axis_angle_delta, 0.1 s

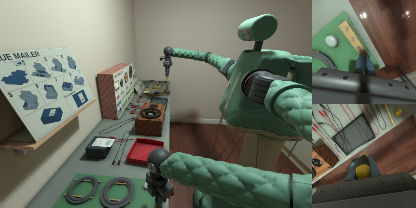R 590 -531 1139, 0 1 -100, -33 -94 -1, 29. L 535 562 850, 0 0 -100, -74 67 0, 7. Base. Camera 495 952 1443, 13 -91 -40, -99 -14 1

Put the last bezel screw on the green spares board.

right position: 0.0 0.0 0.0; rotation: 0.94 -0.35 -0.04 0.1; gripper: 1.9
left position: 0.0 0.0 -0.6; rotation: 0.13 -0.99 -0.02 0.1; gripper: 0.0
base: 0.0 0.0 0.0
